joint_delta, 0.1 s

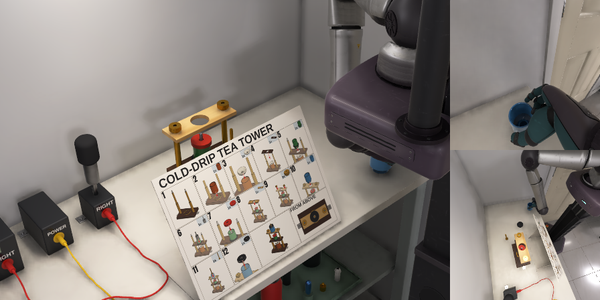R joints 31 99 8 106 59 -71 75, 262 -246 73, 41 -49 -77, -77 -64 0, 47, tips 15 4 125, 15 89 126, 6 44 72, -10 40 65, -21 39 58. Torso joints 937. Base. Camera -546 1045 1170, 60 -55 -59, -70 -71 -5

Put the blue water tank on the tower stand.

R501502499495499503497498t500502500i500498500m500500499r500500499l500501500 B500500500
